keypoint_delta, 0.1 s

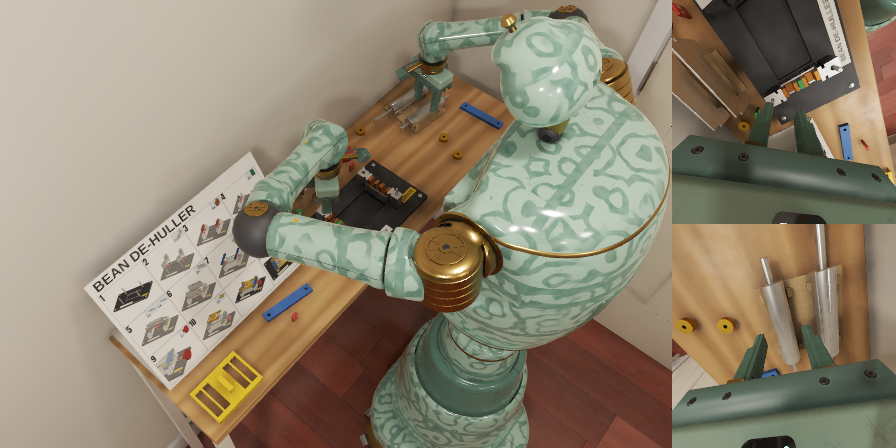R 241 1223 1197, 1 100 0, -65 0 76, 47. L -18 1175 837, 0 100 0, 11 0 -99, 29. Base. Camera 1286, 0 83 55, 100 0 0

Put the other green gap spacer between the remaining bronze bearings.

R500500500 L482498510516500505483500496 B500500500
